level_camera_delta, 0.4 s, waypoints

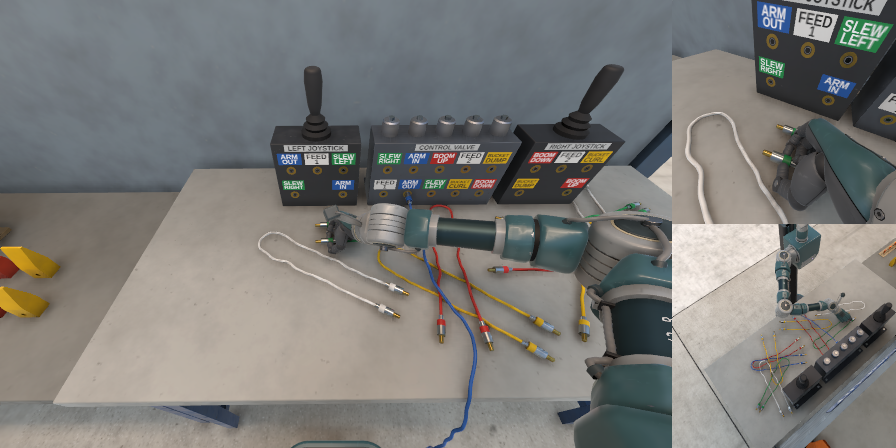R -20 523 415, -47 88 -6, -9 2 100, 2, tips 18 34 105, 18 59 107, 7 43 70, -10 40 63, -21 39 57. Base. Head 0 47. Camera 520, 0 73 68, 100 0 0

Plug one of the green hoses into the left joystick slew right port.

R497481501500500500498t501513494i503486493m500500495r500500495l500501496 B500500500
